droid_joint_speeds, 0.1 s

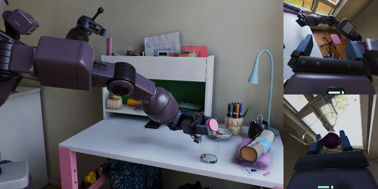R joints 108 40 -118 48 -152 94 -32, 903 -398 822, 37 -93 6, 87 37 32, 48. L joints 73 65 4 118 -57 64 6, 601 171 1209, 8 -98 -21, -89 -16 42, 94. Torso joints 103. Camera 296 -1172 1152, 38 90 -21, 92 -39 -1

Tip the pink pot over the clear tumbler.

[0.02, 0.02, 0.00, 0.05, 0.00, 0.03, 0.01, 0.53, 0.00, 0.01, 0.01, 0.01, 0.00, 0.00, 0.01, 0.00, 0.000]
